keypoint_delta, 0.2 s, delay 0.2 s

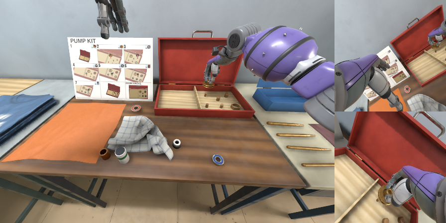R 211 253 519, 0 100 -1, -13 1 99, 14, tips 15 34 123, 24 63 125, 5 63 124, -10 43 56. L -127 30 340, 0 100 0, -5 0 -100, 96, tips 15 12 123, 21 -106 124, 4 -106 125, -13 -107 122. Base. Head 3 41. Camera 1153, 0 66 75, 100 0 0

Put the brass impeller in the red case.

R499526499498500514502500487t502521492i498489496m500489495r500499500 L500500500
